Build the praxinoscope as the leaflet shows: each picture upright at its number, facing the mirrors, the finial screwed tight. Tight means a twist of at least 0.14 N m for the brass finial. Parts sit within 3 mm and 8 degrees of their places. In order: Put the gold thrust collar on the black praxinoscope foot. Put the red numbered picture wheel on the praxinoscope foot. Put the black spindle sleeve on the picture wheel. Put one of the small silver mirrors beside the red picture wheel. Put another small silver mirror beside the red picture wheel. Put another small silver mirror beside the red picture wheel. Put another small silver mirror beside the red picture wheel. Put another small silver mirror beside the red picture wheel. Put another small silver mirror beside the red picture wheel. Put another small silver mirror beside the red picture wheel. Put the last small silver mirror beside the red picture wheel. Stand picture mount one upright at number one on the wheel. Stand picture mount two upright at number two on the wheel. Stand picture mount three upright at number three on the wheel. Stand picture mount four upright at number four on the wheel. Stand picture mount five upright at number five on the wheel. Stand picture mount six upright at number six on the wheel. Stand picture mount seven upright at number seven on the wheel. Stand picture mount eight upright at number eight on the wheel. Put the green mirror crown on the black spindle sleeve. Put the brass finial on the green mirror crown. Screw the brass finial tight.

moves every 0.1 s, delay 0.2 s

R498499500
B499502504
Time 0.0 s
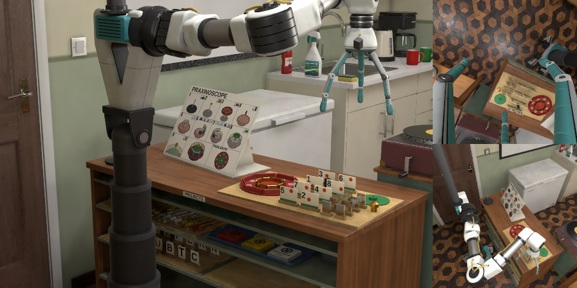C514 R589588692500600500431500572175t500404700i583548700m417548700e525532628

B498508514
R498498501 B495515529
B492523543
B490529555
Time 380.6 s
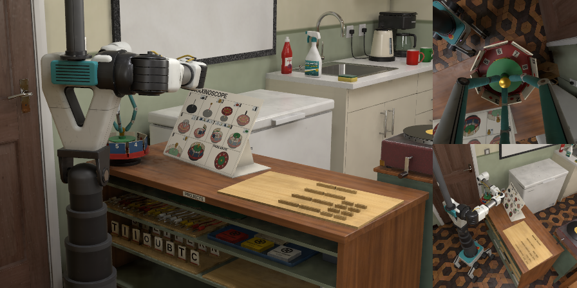C514 R409648893500600500518500598023t500483699i515509699m484509699e476587831

R499499499500574500500
R499499499500574499500t500515495i479489492m521487491
R499498499500570499500e496509499
R498498499500562500500
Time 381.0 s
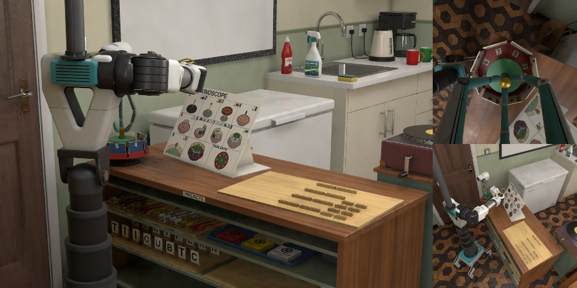C514 R409648893500600500584500555022t500483698i515509699m485509699e475590831

R499498499500546500500
R499498499500528500500
hold
hold
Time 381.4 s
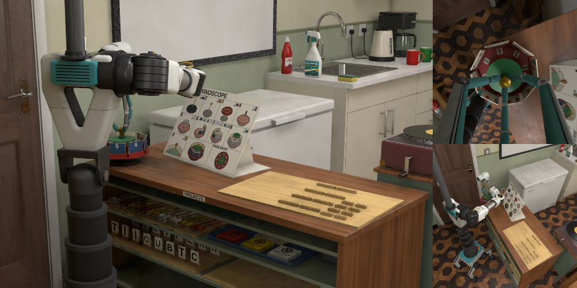C514 R409648893500600500599500489022t500483698i515509699m485509699e474593830

hold
hold
hold
hold
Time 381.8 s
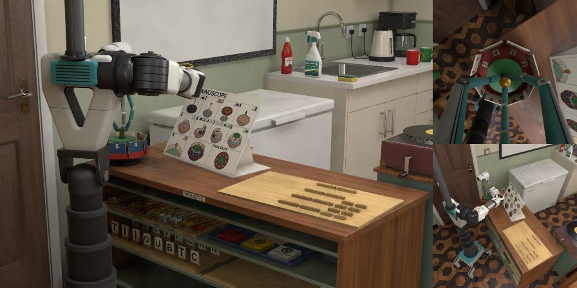C514 R409648893500600500597500477022t500483698i515509699m485509699e474594830

hold
hold
R499497499
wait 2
Rt500508498i489495496m511494496
R499497499500499500500t500501500i500500501m501500500
R499498499500497500500t500499500i501500500m499500500
R499498499500492500500t500499500i501501500m499500500
R499499499500482500500t500498499i501501499m499501499
R499499499500469500500t500498499i502501499m498501499
R499499499500453500500t500497500i502501500e503491501
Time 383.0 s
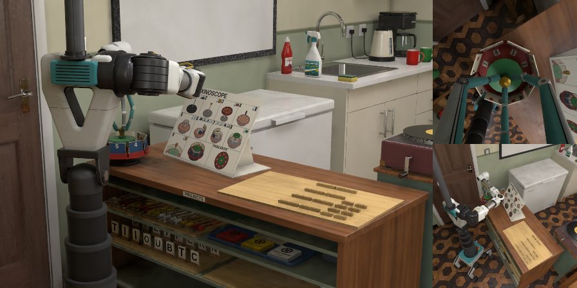C514 R409648893500600500598500480027t500480699i517510700m483509699e474593830

R499499499500440500500i503501500m498502500
R499499499500432500500m498501501
R499499499500428500500t500499501m498501501
R498499499500427500500i501501501e502489501
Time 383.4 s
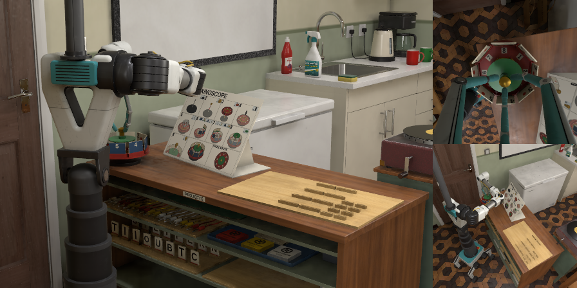C514 R409648893500600500597500523032t500477699i519511699m481511699e475591831

R498499499500426500500
R499499499500426500500t500499500i500501500
R499499499500426500500
R499499500500426500500
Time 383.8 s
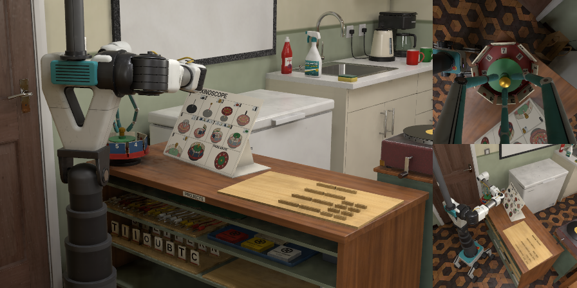C514 R409648893500600500552500585035t500476700i522512700m479512699e476588831

R499499499500426500500e501493501
R499499499500426500500
R499499499500427500500
R499499499500427500500e501492501
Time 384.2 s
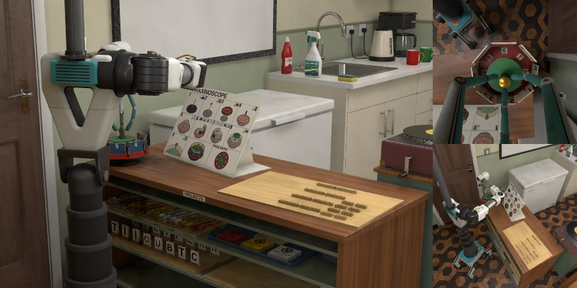C514 R409648893500600500475500597036t500475700i521512699m479512699e476586831

R499499499500426500500
R499499499500426500500
R499499499500426500500
R499499499500426500500e500493501
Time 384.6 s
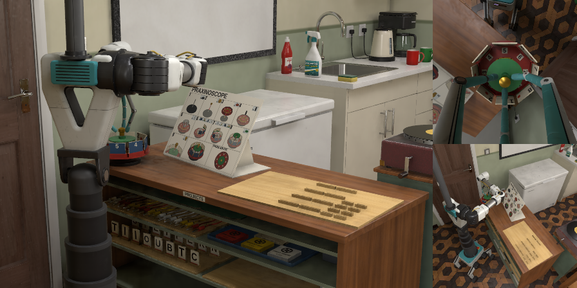C514 R409648893500600500413500550036t500475700i521512699m479512699e477584831

R499499499500426500500
R499499499500426500500
R498499499500426500500
R498499499500426500500
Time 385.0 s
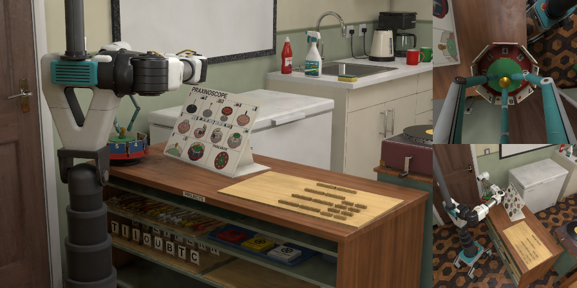C514 R409648893500600500404500472036t500475700i521512699m479512699e477582831

R498499499500426500500e500494500
R499499499501426500500
R499499499501426500500
R499499500501426500500
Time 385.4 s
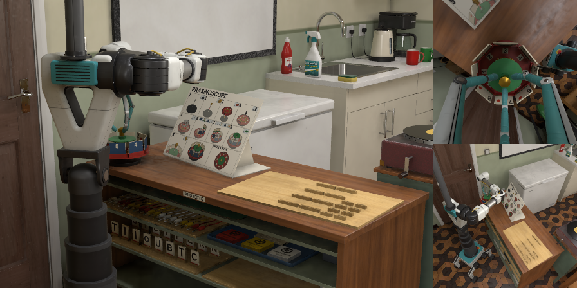C514 R409648893500600500454499411036t500475700i521512699m479512699e477581831

R499499500500428500500
R499499500500435500500e500496500
R499499499500446500500
R499498499500464500500
